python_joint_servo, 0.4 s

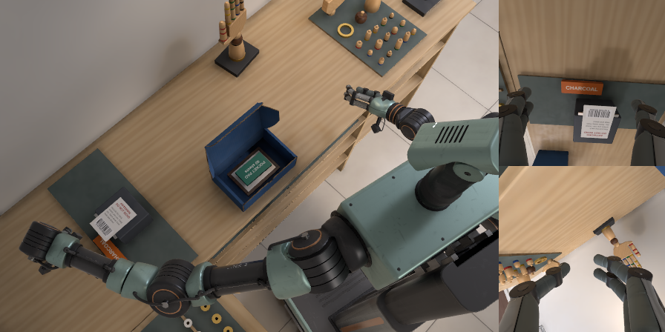R joints -30 11 133 10 -35 -59, 462 -233 144, 91 13 -40, 9 88 47, 34, tips 0 -26 146, 12 25 147, -12 25 147. L joints 36 56 46 50 -99 158, 452 676 144, 3 -13 -99, 97 22 0, 126, tips 0 81 142, 12 -80 144, -12 -80 144. Torso joints 741. Base. Camera -2 433 1402, 32 -19 -93, -53 -85 -1
right.servo_j([-0.532, 0.200, 2.319, 0.175, -0.619, -1.026])
right.gripper.move(0.034)
right.move_thumb(0.000, -0.026, 0.146)
right.move_index(0.012, 0.025, 0.147)
right.move_middle(-0.012, 0.025, 0.147)
left.servo_j([0.625, 0.986, 0.806, 0.871, -1.731, 2.765])
left.gripper.move(0.126)
left.move_thumb(0.000, 0.081, 0.142)
left.move_index(0.012, -0.080, 0.144)
left.move_middle(-0.012, -0.080, 0.144)
torso.move(0.741)
base.move(0.000, 0.000, 0.000)

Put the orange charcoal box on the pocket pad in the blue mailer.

right.servo_j([-0.533, 0.201, 2.319, 0.175, -0.619, -1.025])
right.move_index(0.012, 0.026, 0.147)
right.move_middle(-0.012, 0.026, 0.147)
left.servo_j([0.586, 0.902, 0.712, 0.842, -1.597, 2.728])
left.move_index(0.012, -0.080, 0.143)
left.move_middle(-0.012, -0.080, 0.143)
